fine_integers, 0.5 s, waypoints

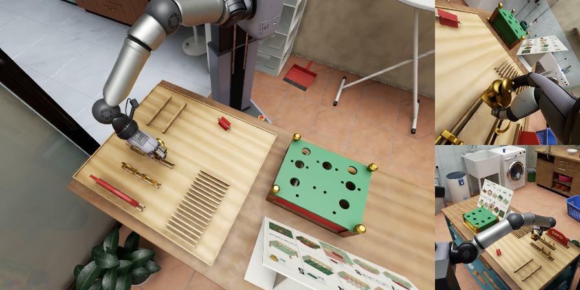R 331 -602 109, 0 1 -100, 87 49 0, 41, tips 13 12 105, 20 65 105, 5 65 105, -9 35 47. Base. Camera 725 -581 748, -43 23 -88, 51 86 -3
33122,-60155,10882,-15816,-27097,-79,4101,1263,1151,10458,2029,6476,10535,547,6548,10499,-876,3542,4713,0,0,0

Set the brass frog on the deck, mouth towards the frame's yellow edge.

32959,-60252,10974,-15823,-27100,-116,2639,1386,3214,10063,1900,5363,10326,524,5417,10206,-872,3506,4785,1605,2384,707
